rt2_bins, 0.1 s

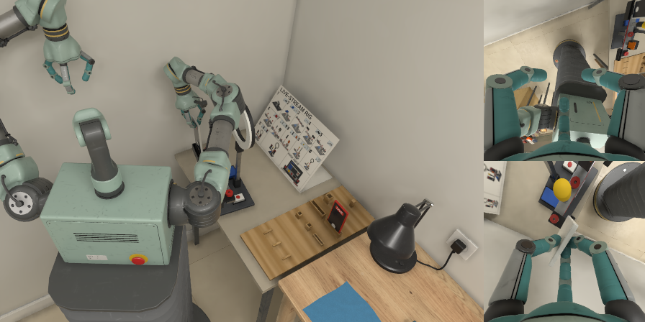R 587 -146 316, -9 -24 -97, -42 89 -18, 4, tips 0 -14 146, 7 5 144, -5 5 145. L 363 173 650, -1 0 -100, 69 -72 -1, 59, tips 0 38 139, 32 -19 139, -32 -19 139. Base. Camera -556 -273 1340, 68 -4 -73, 0 -100 6

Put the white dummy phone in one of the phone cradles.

0 128 128 128 128 128 128 255 128 128 128 128 128 128 128 128 128 128 128 128 128 128 128 149 128 128 128 128 128 128 128 128 128 128 128 128
